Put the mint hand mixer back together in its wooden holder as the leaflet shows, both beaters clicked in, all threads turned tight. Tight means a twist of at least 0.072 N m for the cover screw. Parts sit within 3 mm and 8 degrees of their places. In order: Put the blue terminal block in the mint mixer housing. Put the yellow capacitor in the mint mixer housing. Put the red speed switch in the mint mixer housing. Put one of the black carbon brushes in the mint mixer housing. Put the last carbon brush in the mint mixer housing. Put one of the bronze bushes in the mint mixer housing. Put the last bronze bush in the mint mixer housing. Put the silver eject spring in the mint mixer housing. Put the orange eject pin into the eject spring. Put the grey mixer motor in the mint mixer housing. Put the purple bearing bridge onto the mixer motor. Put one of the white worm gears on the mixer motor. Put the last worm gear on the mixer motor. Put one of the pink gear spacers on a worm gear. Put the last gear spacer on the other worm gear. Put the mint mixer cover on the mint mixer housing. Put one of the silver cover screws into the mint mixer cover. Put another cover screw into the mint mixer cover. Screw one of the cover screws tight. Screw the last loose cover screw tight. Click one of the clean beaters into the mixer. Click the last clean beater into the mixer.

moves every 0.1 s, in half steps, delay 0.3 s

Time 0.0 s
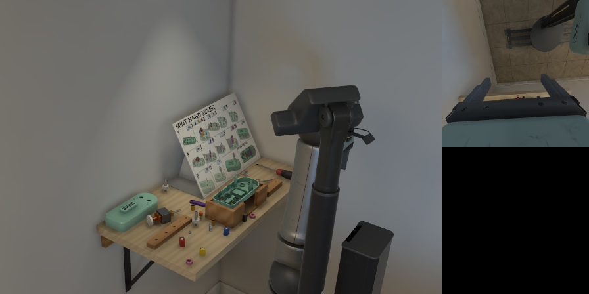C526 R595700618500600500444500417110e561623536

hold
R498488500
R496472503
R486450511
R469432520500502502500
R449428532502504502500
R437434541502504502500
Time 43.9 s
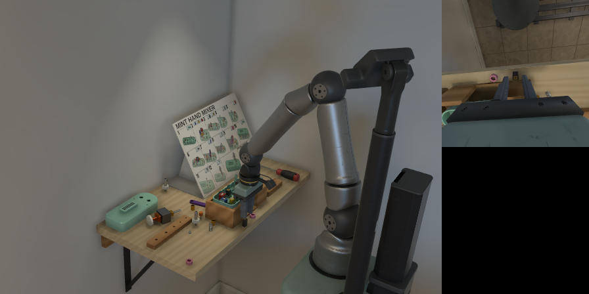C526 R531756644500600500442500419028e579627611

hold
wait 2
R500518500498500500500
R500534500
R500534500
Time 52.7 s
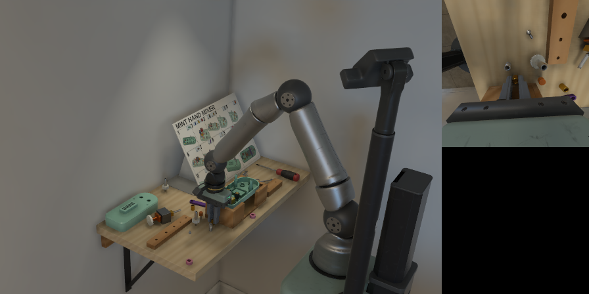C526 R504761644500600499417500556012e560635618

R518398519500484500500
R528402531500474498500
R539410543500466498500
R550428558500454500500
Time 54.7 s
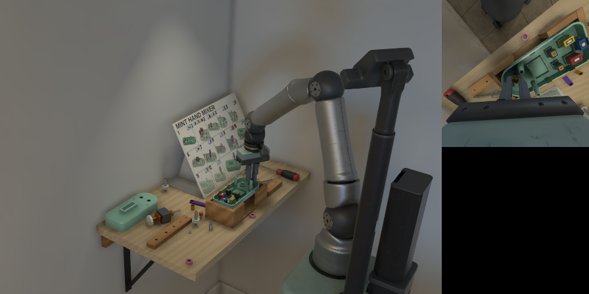C526 R537744681500600500410500456012e581631624

R500514500
R500514500
R500512500
R500506500
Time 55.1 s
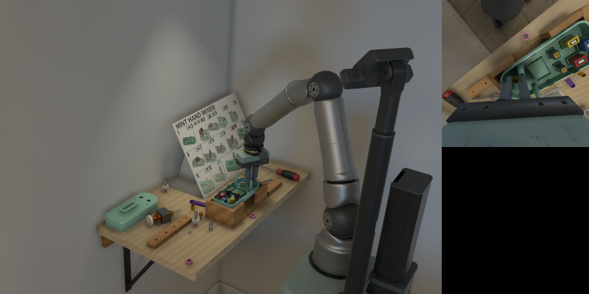C526 R537747681500600501410500456012e580632625

hold
hold
R498500500500500500510
R498500500500500500508
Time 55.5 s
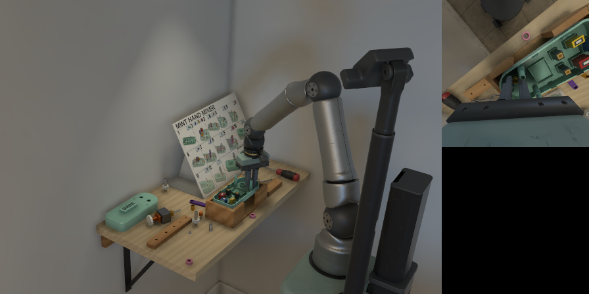C526 R537749681500600501410500456012e580632626

hold
hold
R500490500
R500472500
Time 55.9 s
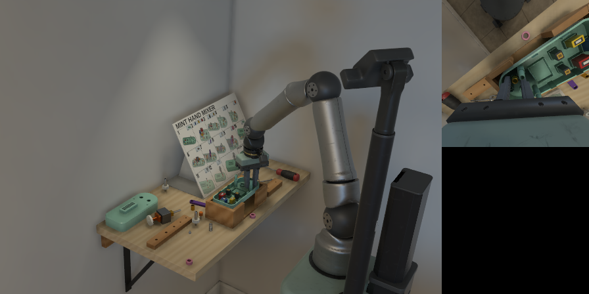C526 R536749681500600501410500457020e580632626

R491450496500498500500
R474432493500492500500
R450430485500484500500
R424444478500476500500
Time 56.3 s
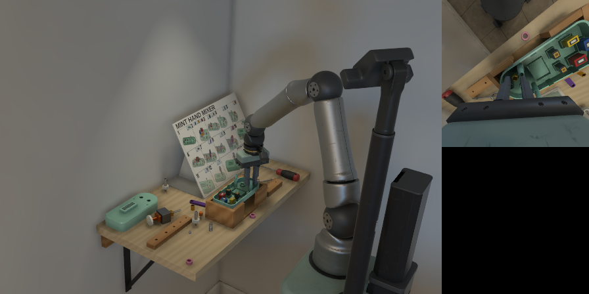C526 R536743681500600501410500456020e581631623

R405464473500472500504
R397484473498470500500
R397504471498470500500
R397522471500470500500
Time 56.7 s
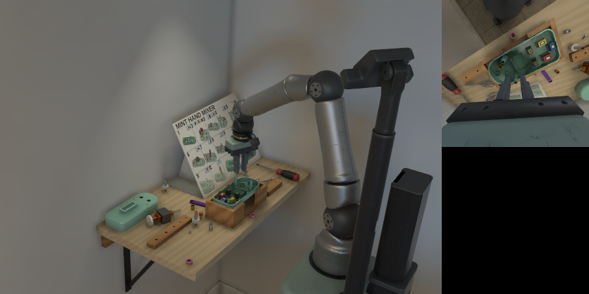C526 R520731676500600501419500442025e578630620

R403538472500472500500
R414556476500474500500
R429574479500478500503
R446588484500484502500e452546536
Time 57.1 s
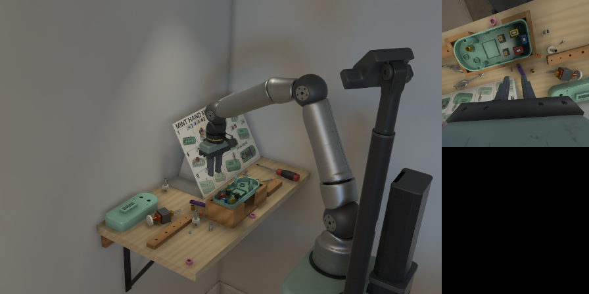C526 R498735670500600500434500425024e567636626

R468584492500492502500e463540531
R487564496
R495538497500498500500
R500516500
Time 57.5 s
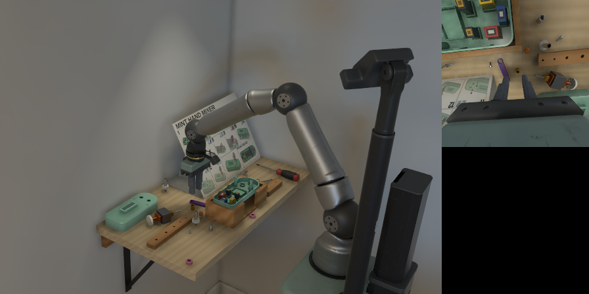C526 R486752667500600500444500417027e555646634

hold
hold
hold
R500518500500500502500
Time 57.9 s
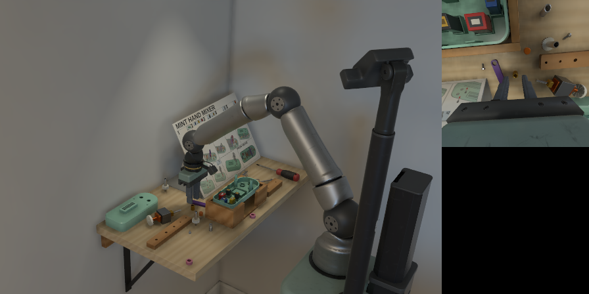C526 R485757666500600500444500417027e553648635

R500532500
R500534500
R500524500
R500514498
hold
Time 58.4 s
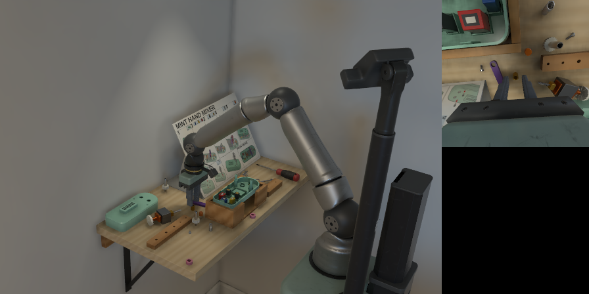C526 R485762666500600500444500417027e552650636

hold
R500500500500500500472
hold
hold
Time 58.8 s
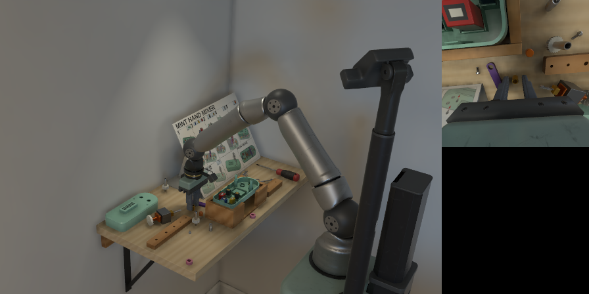C526 R485764666500600500444500417027e551651637

hold
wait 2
R502482500
R502464502
R511440506500498500500
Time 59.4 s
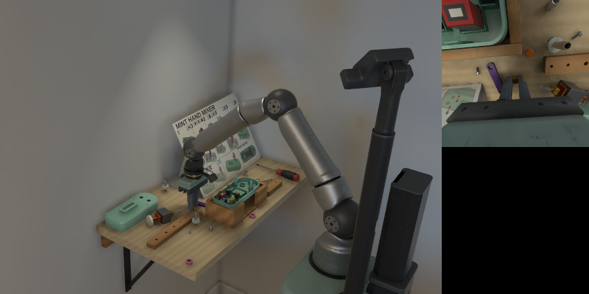C526 R485764666500600500444500417012e551651637

R522424510500496500500
R538418517500494500500
R551424523500492500500
R562432527500490498500
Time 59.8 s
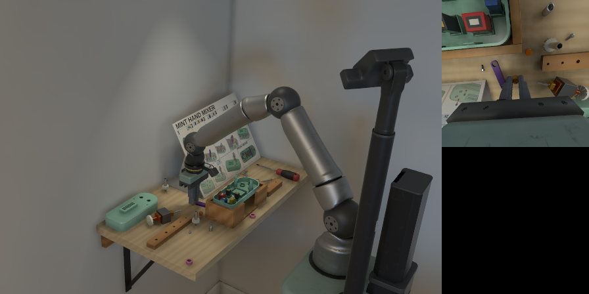C526 R487755667499600500445500416012e557645634

R569438530500488498500
R574448535500488500500
R580456536500488500500
R584468537500486498500
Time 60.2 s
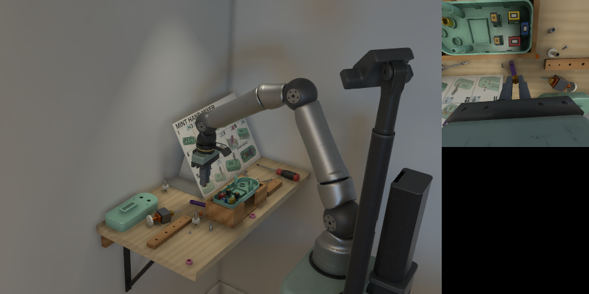C526 R499738672500600500451500413012e569637629

R584482537500484498500
R578504536500486500500
R569526532500490500500
R545536520500494498500e518504519
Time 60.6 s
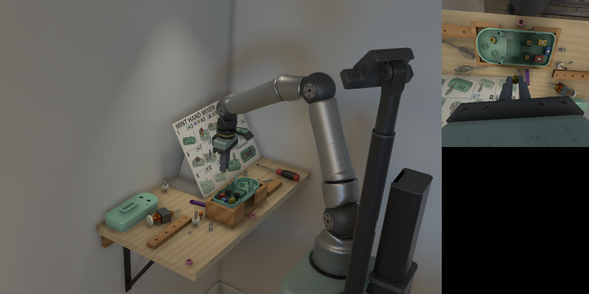C526 R517730680500600500460500408012e579632626

R520534508500496498500e508508519
R505522503
hold
hold
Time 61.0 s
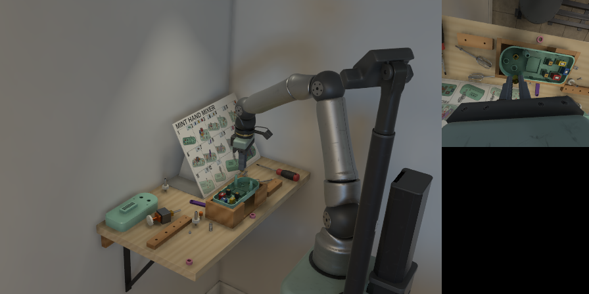C526 R529735685500600500467500406012e583633628

hold
R500510500
R500522500500500502500
R500528500
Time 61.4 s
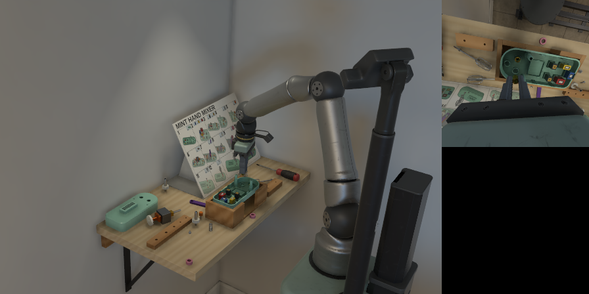C526 R529737686500600500467500405012e583633629

R500530500
R500530500
R500528500
R500522498
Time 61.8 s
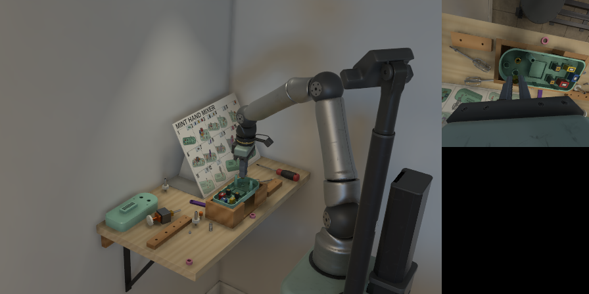C526 R529743686500600500468500405012e582634631

R500516500
R500514500
R500512500
R500508500
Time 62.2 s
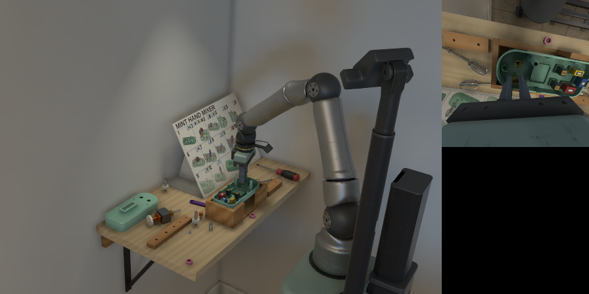C526 R529748686500600500467500405012e581636633

hold
hold
R500502500500500500510
R500502500500500500509
R500500500
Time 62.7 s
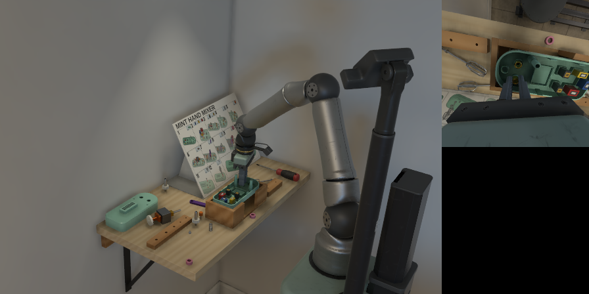C526 R529749686499600500467500405012e581636634

hold
R500490500
R500474500
R500458500
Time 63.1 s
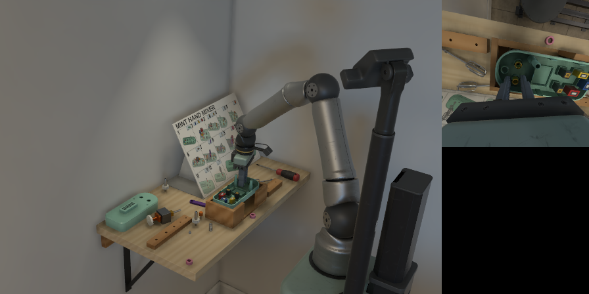C526 R529749686500600500468500405021e581637634

R500450500
R500440498
R497430493
R487430476
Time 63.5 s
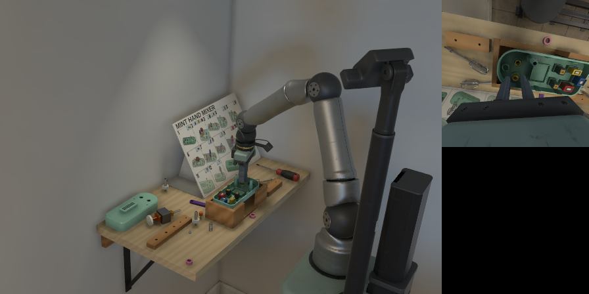C526 R529743686499600500468500405021e582634630

R472442450
R461466426
R455494415
R455516415500500500503
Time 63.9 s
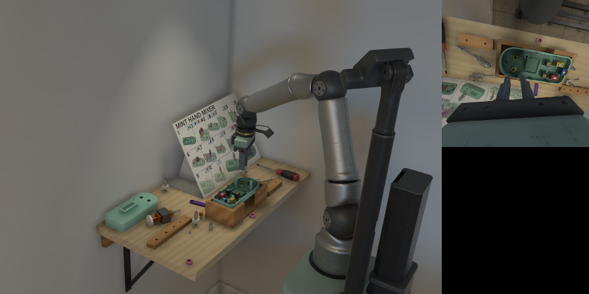C526 R527728682499600500467500405021e584630621

R456530417
R456540419
R456548421
R459556424
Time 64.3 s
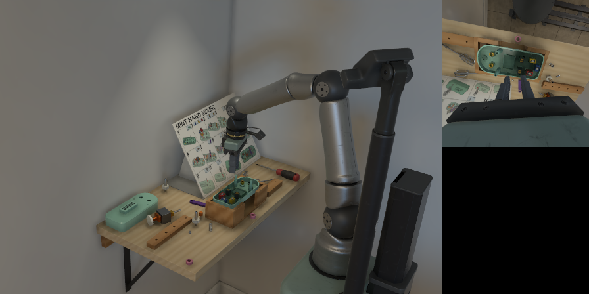C526 R518728664499600500467500405024e581628614

R464562428e467512519
R468568437e462516524
R471572446
R478566459
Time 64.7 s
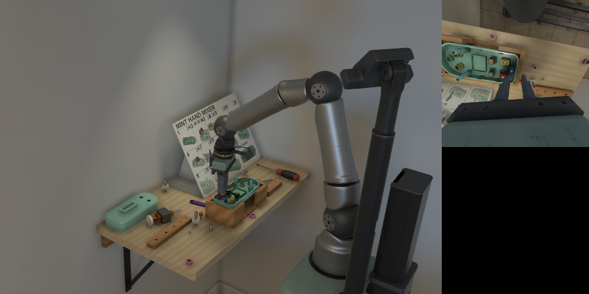C526 R508739646500600501468500405024e575629616

R488552478
R496534491
hold
R500502500500500498500
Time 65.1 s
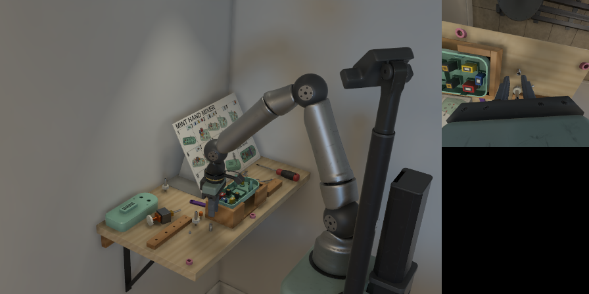C526 R503754636500600500468500405024e566634620

hold
hold
R500516500
R500532500
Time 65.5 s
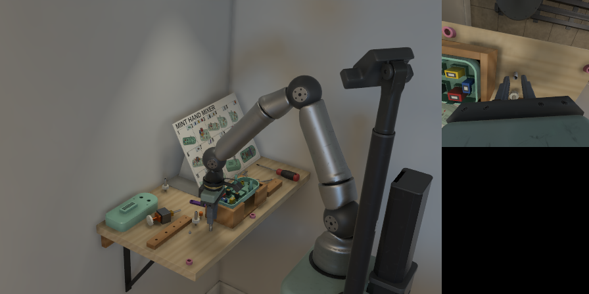C526 R502757635500600500468500405024e565634621

R500534500
R500524500
R500512500
hold
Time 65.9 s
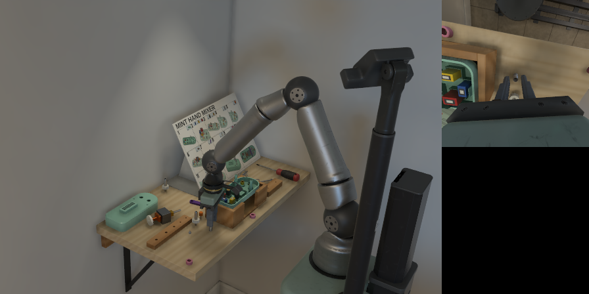C526 R502761635500600500468500405024e562637623

hold
R500500500500500502476
hold
hold
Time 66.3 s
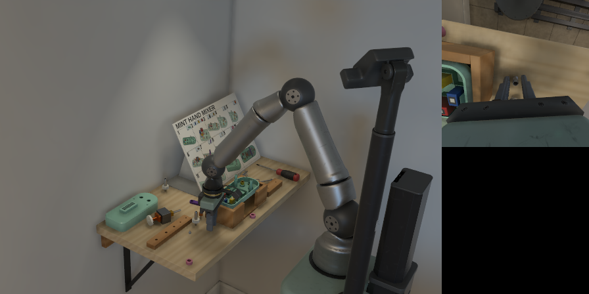C526 R502764635500600500468500405024e561637623

hold
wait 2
R500482500
R500462502
R505436507500508500500
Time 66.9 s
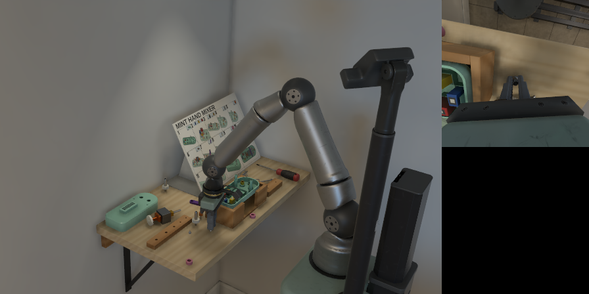C526 R502764635499600500468500405011e561637623

R509418517498516498500
R520410531498530498500
R529418545500544500500
R538432558500558500500
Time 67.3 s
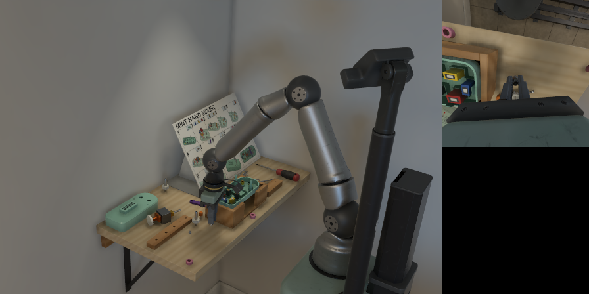C526 R503753636500600500464500407011e569632618

R544446571500570500500
R550462580500578500500
R552474582500582498500
R555488585500584498500
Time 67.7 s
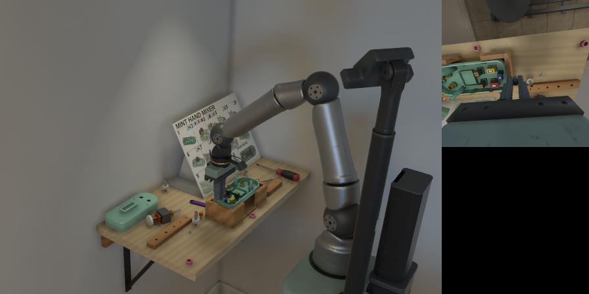C526 R510736647499600500432499427011e578627612

R553500586500584500500
R555510585502584500500
R553518584502584500500e501514536
R550532578500578500500
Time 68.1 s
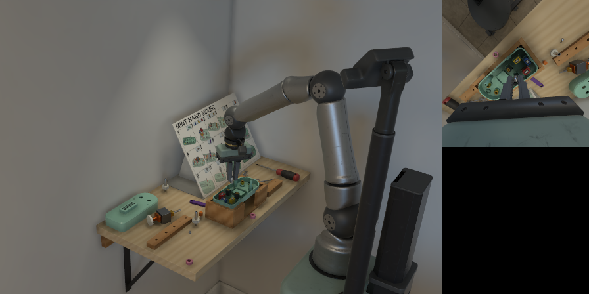C526 R523732668500600499401500489011e580628614

R544542569500568500500
R529542545502546500500
R514536522502524500500
R505522507
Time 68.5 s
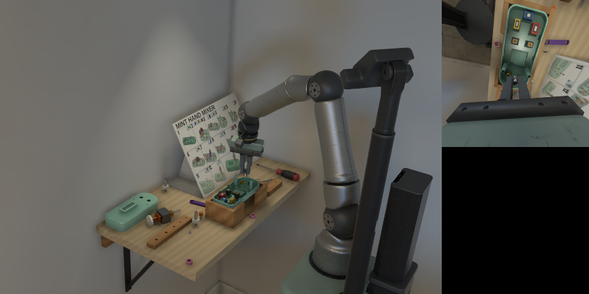C526 R534737683500600499409500541011e579631623

hold
R500500500500500500500
hold
hold
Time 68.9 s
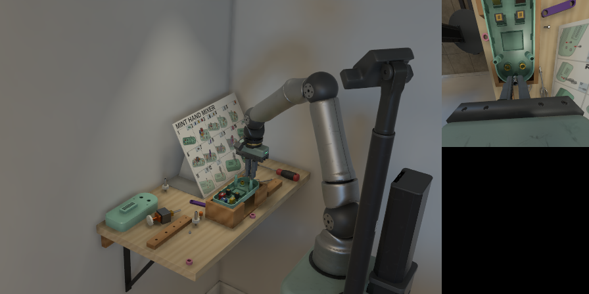C526 R536743688500600500417500556011e578633626

R498508500
R498518502
R498520502
R500516500
R500512500
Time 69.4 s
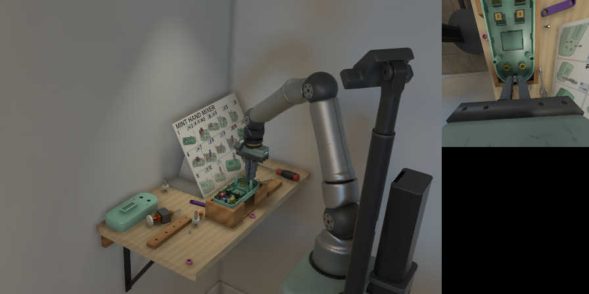C526 R536745688500600500417500556011e577634627

R500512500
hold
hold
hold
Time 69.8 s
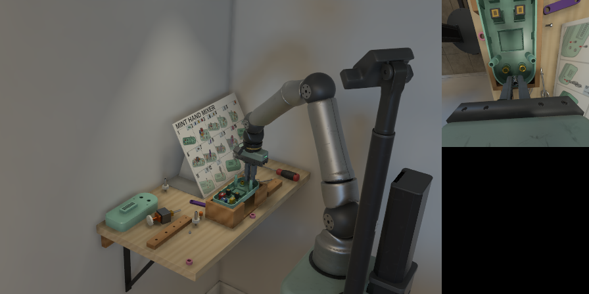C526 R536748688500600500417500556011e576634629

R500502500500500500510
R500502500500500500508
R500500500
hold
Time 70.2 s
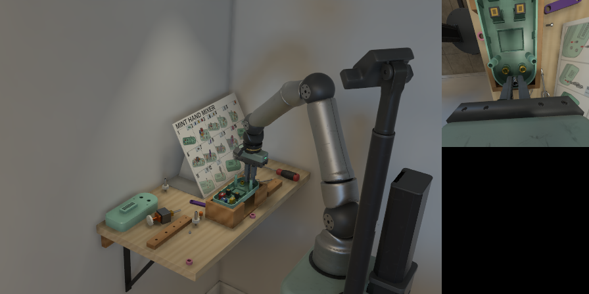C526 R536749688500600500417500556021e576635629

R500490500
R500474500
R498456498
R493442495
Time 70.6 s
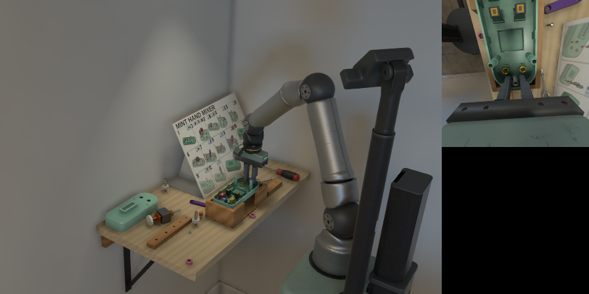C526 R536747688500600500417500556019e576634628

R481436483
R461432465
R442434452500500500503
R433440446
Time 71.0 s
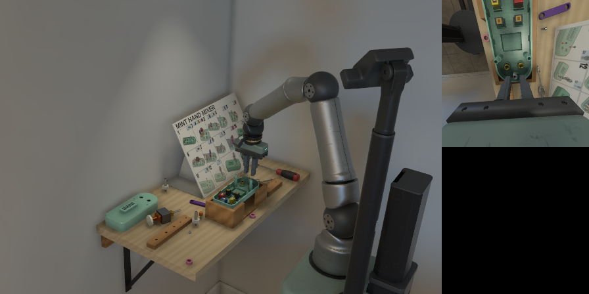C526 R534736687500600500417500556019e578631622

R430450442500500498503
R425462437
R422478435
R422496433
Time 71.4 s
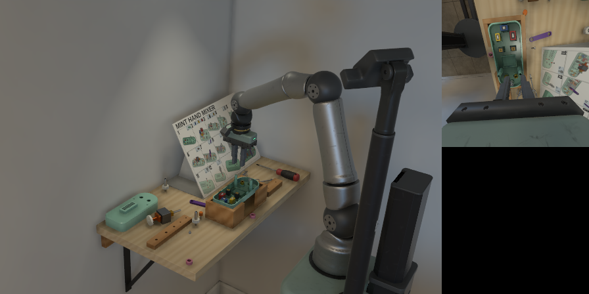C526 R520723675500600500417500556025e577628614

R425522437
R432550444e466514515
R447574457498500502503
R464590470
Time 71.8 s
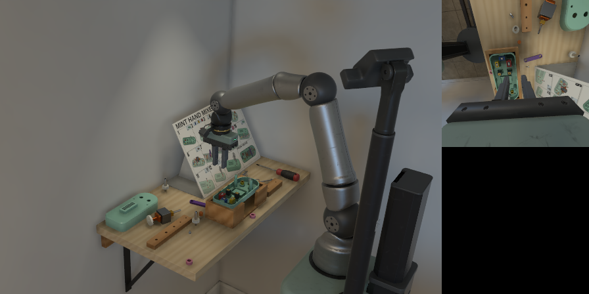C526 R503722661501600500417500556025e571629612

R474596479
R483598487
R493586493
R497564496
